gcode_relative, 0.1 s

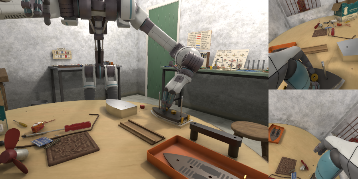R 612 -212 423, 0 0 -100, 100 0 0, 119, tips 21 -14 152, 30 130 154, 6 130 155. L 581 277 53, -21 -17 -96, -70 72 2, 16, tips 22 -33 153, 23 -83 155, 9 -54 86. Base. Camera 1236 -54 291, -95 25 -21, 25 97 0

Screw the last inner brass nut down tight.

T2 G91 G1 X-1.4 Y-0.1 Z-0.5 A-0.1 B0.0 C8.2 S15.4
T2 M100 (index) 0.3 1.3 0.0
T2 M100 (middle) 0.0 -0.1 2.0
